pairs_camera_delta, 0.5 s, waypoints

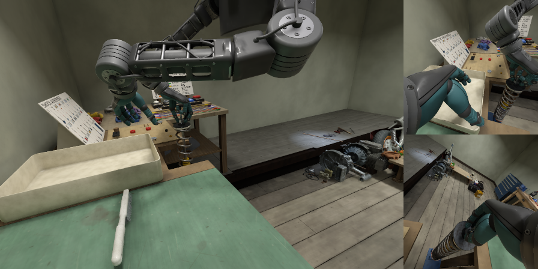R -85 -63 804, 6 93 35, 100 -7 -1, 13, tips 15 32 124, 24 57 125, 6 63 125, -10 40 59. L -183 -47 600, 36 66 66, 79 16 -59, 91, tips 15 6 124, 21 -99 125, 4 -100 125, -13 -99 121. Base. Camera 1182, -7 -94 -35

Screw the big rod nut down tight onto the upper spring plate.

R: position x=+1 y=+2 z=-6 rotation rx=+4.0 ry=+57.4 rz=+21.7 grip=-13 thumb thumb_x=+2 thumb_y=+19 thumb_z=-7 index index_x=-2 index_y=-8 index_z=-3 middle middle_x=-1 middle_y=-11 middle_z=-5 ring ring_x=+0 ring_y=+2 ring_z=-3 | L: position x=+0 y=+0 z=-1 rotation rx=-0.1 ry=+0.0 rz=+0.0 thumb thumb_x=+0 thumb_y=+0 thumb_z=+0 index index_x=+0 index_y=+0 index_z=+0 middle middle_x=+0 middle_y=+0 middle_z=+0 ring ring_x=+0 ring_y=+0 ring_z=+0 | base forward=+0 left=+0 turn_left=+0.0
